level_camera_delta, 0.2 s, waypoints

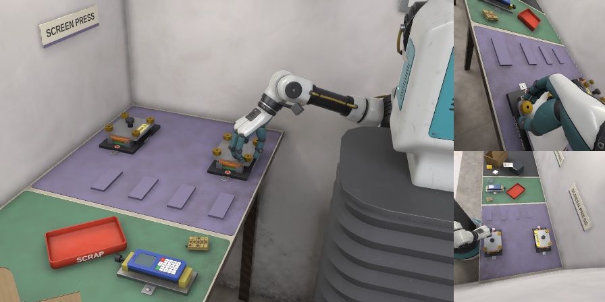R 84 634 1070, 0 100 0, -91 0 -42, 32, tips 15 23 125, 24 70 125, 6 70 126, -10 40 66, -22 40 59. Base. Camera 687, 2 50 87, 100 -4 0

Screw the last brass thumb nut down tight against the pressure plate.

R499500501500501500489t500506500i500495500m500495500r500500500l500500500 B500500500
